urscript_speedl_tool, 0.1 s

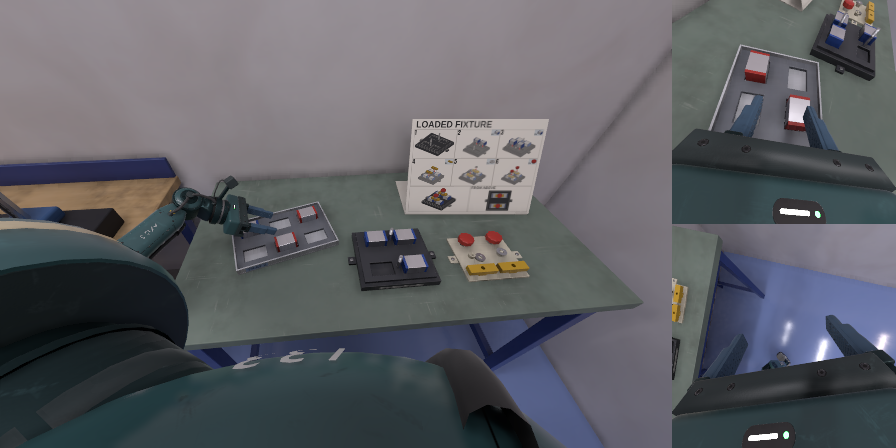R 503 235 -153, 39 89 24, 52 0 -85, 110. L -189 493 488, 78 56 26, 32 0 -95, 58. Base. Head 25 46. Camera 575, 0 72 70, 100 0 0

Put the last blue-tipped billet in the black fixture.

speedl(in_tool([0.000, 0.000, 0.000, 0.00, 0.00, 0.00]), a=5) # right
rq_move(0) # right
speedl(in_tool([-0.113, -0.122, -0.133, 0.06, 0.01, -0.02]), a=5) # left
rq_move(121) # left
set_base([0.000, 0.000, 0.00])
set_head([0.00, 0.00])
